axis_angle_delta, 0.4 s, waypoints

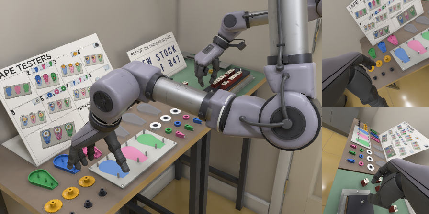R 256 -290 89, 1 0 -100, 72 69 1, 14, tips 15 26 124, 22 67 126, 5 43 74, -11 40 66, -27 37 59. L 338 334 167, -19 1 -98, -96 21 19, 96, tips 15 12 123, 26 -105 124, 5 -106 125, -16 -106 122, -40 -102 103. Base. Camera -23 907 708, 31 -80 -51, -94 -35 -2

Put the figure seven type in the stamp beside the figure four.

right position: 2.5 3.7 -2.4; rotation: 0.02 0.01 1.00 38.4; gripper: 1.4; thumb: 0.0 0.0 0.1; index: 0.0 0.0 0.0; middle: 0.0 0.0 -0.1; ring: 0.0 0.0 0.0; little: 0.0 0.1 -0.1
left position: 0.0 0.0 0.0; rotation: -0.99 -0.07 0.15 0.1
base: 0.0 0.0 0.0
